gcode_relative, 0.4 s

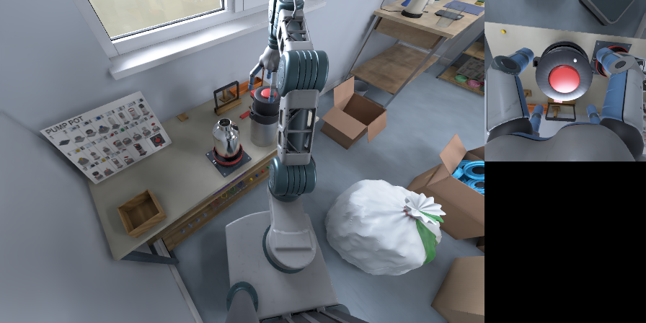R 658 -62 339, 0 0 -100, 16 99 0, 147, tips 0 -83 157, 83 0 158, 0 83 158, -82 0 158. Base. Camera 9 154 788, 53 -8 -84, -14 -99 0

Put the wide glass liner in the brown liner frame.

G91 G1 X-1.8 Y2.6 Z3.1 A-0.3 B0.1 C-0.1 S138.2
M100 (thumb) 0.0 8.3 0.1
M100 (index) -7.1 0.0 0.1
M100 (middle) 0.0 -6.8 0.0
M100 (ring) 8.5 0.0 0.0
